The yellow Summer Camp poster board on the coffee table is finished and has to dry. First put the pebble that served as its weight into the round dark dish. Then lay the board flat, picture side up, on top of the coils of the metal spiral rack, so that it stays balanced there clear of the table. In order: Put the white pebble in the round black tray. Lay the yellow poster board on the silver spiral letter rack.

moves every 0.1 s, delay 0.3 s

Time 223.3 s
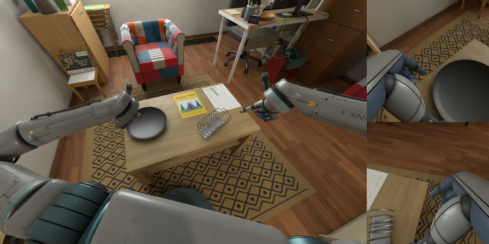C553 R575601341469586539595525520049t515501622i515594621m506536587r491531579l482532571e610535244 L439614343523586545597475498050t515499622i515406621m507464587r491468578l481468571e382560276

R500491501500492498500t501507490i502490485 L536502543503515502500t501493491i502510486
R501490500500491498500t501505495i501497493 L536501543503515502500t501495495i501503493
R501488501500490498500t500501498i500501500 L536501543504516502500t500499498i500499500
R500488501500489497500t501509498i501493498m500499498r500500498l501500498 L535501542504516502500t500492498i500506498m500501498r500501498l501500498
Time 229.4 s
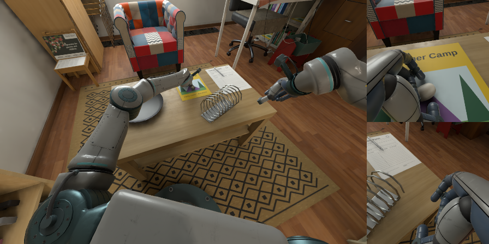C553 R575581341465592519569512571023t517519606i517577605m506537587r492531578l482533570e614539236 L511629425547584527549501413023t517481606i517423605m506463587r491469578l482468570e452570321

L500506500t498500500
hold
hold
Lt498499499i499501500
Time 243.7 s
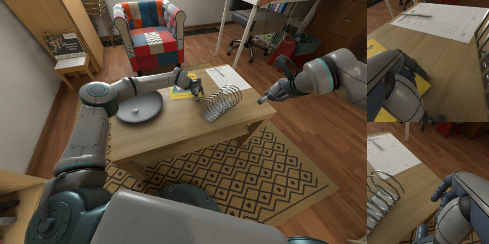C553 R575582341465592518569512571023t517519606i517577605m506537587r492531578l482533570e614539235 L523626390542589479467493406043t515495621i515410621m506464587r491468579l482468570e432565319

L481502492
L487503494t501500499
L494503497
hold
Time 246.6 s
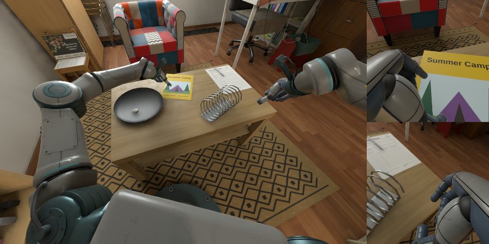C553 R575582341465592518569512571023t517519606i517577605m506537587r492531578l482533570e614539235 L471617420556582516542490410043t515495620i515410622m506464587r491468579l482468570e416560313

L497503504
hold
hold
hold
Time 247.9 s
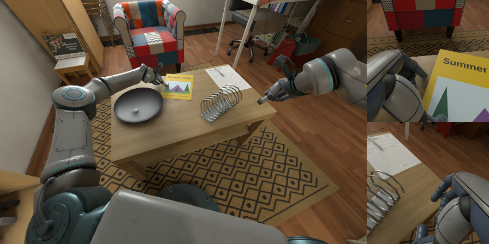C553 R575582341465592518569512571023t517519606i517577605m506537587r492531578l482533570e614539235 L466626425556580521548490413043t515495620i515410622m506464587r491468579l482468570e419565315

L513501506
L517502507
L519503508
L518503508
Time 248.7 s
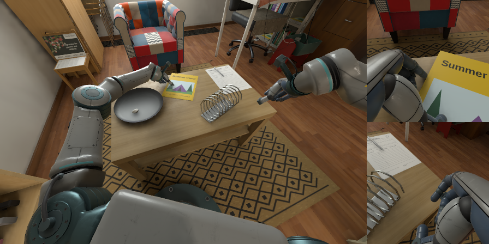C553 R575582341466592518569512571023t517519606i517577605m506537587r492531578l482533570e614539235 L477626431555580522548491413043t515495620i515409622m506464587r491468579l482468570e431568319

hold
hold
R494501507 L499498500t500498498i500503498
R487502514500499500500 L497492500t501489489i501511488
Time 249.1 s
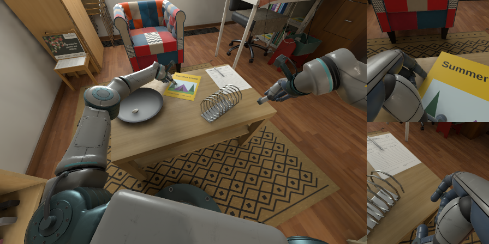C553 R575582341466592518569512571023t517519606i517577605m506537587r492531578l482533570e614539235 L481626432555580522548491413043t515495620i515409620m506464587r491468579l482468570e435569320

R478503523 L494486500t501488486i501512485
R472503529500498499500 L494483498t501491489i501508488
R467504535500498499500 L495489496500502501500t499496498i500504500m500500499r500501498l500500499
R464504538500498499500 L495497494499505503500t500499498i500501498m500499500r500501499l500500501
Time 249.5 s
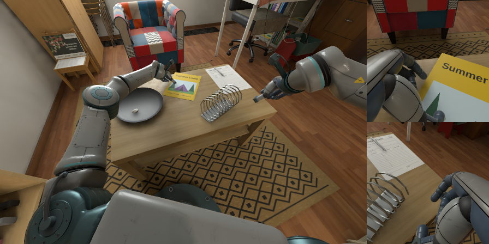C553 R570583346465592518569512572023t517519606i517577605m506537587r492531578l482533570e611535242 L479623432555580522548490413028t516485611i516420611m506464587r491468579l482468570e433567320

R462505539500498500500 L493500491498508505500t500492497i501506497m500501498r500501498l501500499
R462505539500498500500 L492499488497510506500t501485494i502514493m500502496r500501496l501501496
R463504538500498500500 L490499486497512507500t500501500i500499499m500500501r500500501l500500501
R463504539501498499500 L489500485496513508500i499494501r500500501
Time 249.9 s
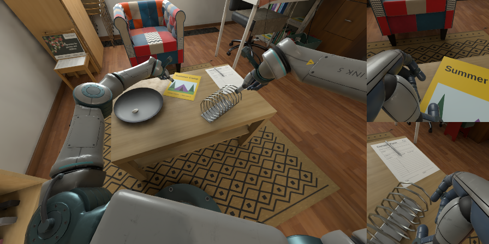C553 R554585362466593516566512574023t517519606i517577605m506537587r492531578l482533570e599530260 L477620429553583517543491410021t516480606i516424606m506464586r491469578l482468570e430565318

R464504539501498499500 L489500484496513508500t500509502l500499502
R463505539501498499500 L489499485497513508500l501499501
R465511538500498499500 L491499487497511507500
R467517536500498500500 L493500490497508506500
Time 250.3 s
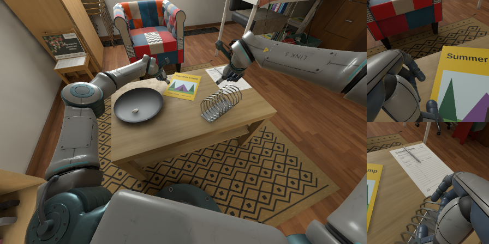C553 R540586376466593514564512576023t517519606i517577605m506537587r492531578l482533570e588530273 L473620423546588505529491405020t516479606i517425605m506464586r491469578l482468570e425564317

R473526532501498500500 L496500492498506504500l500500501
R479533526 L497500495499504502500
R487537519 L498500498499502501500
R493539514 L499500498499502501500
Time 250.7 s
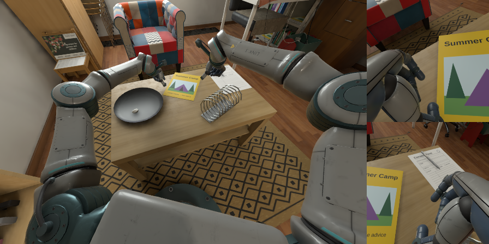C553 R525592392466593512561512578023t517519606i517578605m506537587r492531578l482533570e570538288 L469620418537593496516489402023t517481606i516423605m506464587r491469578l482468570e422562315

R496539511
R496536509
R498528507
R499520505
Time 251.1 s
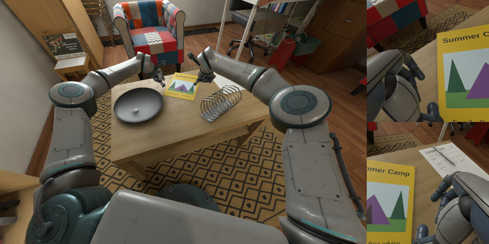C553 R519611400466593512561512578023t517519606i517578605m506537587r492531578l482533570e559552296 L468620416536593493512488401023t517481606i516423605m506464587r491469578l482468570e421562315

R500509502
R499503500
hold
hold
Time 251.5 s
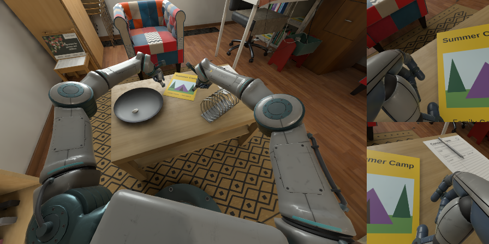C553 R519620402466593512561512578023t517519606i517578605m506537587r492531578l482533570e556559298 L468620416536593493512488401023t517481606i516423605m506464587r491469578l482468570e421562315

R500501500 L500502500
R499507500 L502507499
R498515499 L504513498
R498520499 L504518498
R498521499 L503519498
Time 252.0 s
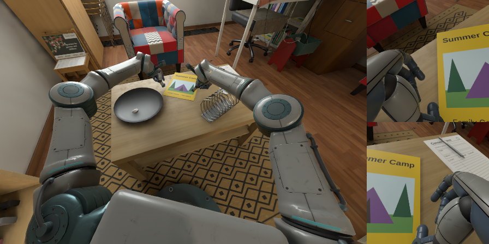C553 R519620402466593513561511578023t517519606i517578605m506537587r492531578l482533570e556559298 L468621416536593493512488401023t517481606i516423605m506464587r491469578l482468570e421562315

R499517500 L502516499
R499513500500500499500 L502511500
R499508500 L501508500501499500500
R499506500 L501507499
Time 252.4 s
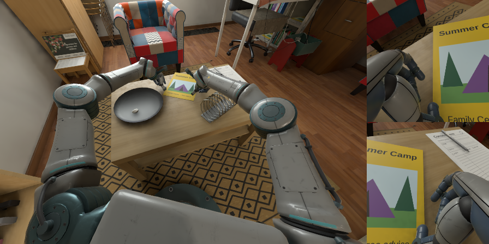C553 R517628402466593513561512578023t517519606i517578605m506537587r492531578l482533570e555563298 L470628415536593493512488401023t517481606i516423605m506464587r491469578l482468570e421565316

R499506500 L500506499
Ri499500501 L500505499
R499505500 L500504499i500499501
hold
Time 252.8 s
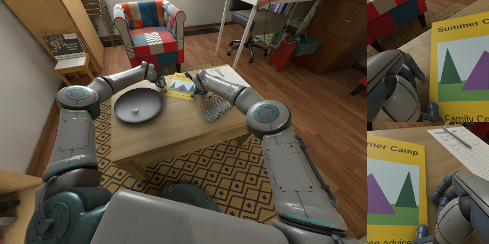C553 R518631403467593513561510578023t517519606i517577605m506537587r492531578l482533570e555564299 L470630416536593495513490401022t517481606i517423604m506464587r491469578l482468570e421566316

Rt499500500 Li500499502
R499505499 Li499499502
hold
Ri499501501
hold
R497504500 L502505499
R494504501 L505506498
R492504501 L507506497
R493505501i499501501 L507506497
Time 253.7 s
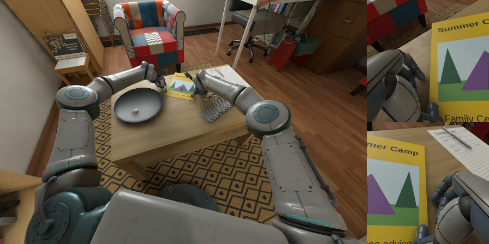C553 R518630403467593514561510578023t516519606i516577605m506537587r492531578l482533570e554564299 L470630416536593495513490401023t517481606i516423605m506464587r491469578l482468570e421565316

R494504501 L506506497
R495504500 L505506498
R494504500 L506505498498501500500
R493505501 L507506498
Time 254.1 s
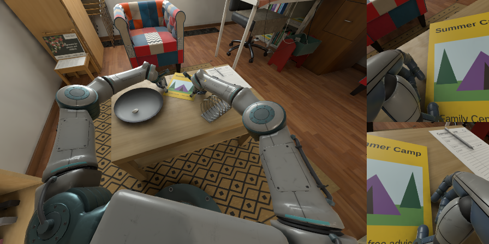C553 R515630403467593514562510578023t516519606i516577605m506537587r492531578l482533570e552566299 L472630415536593496513490401023t517481606i516423605m506464587r491469578l482468570e422565316

R492505501 L507506498
R492505500t501500500i500499501 L508506498
R492505500i500497501
R492505500 L509506497
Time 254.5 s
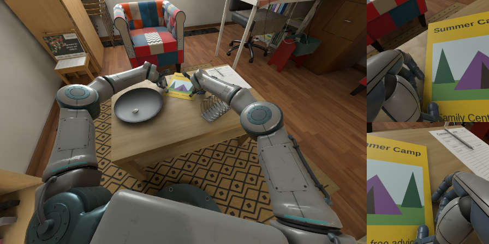C553 R515630404468594514563510577024t516519606i516579605m506537587r492531578l482533570e551566300 L472630415535593496514490402023t517481606i516422605m506464587r491469578l482468570e422565316

Ri500495501
R491506499 Li500502501
Ri501493500 L509506498i500503501
R491506499
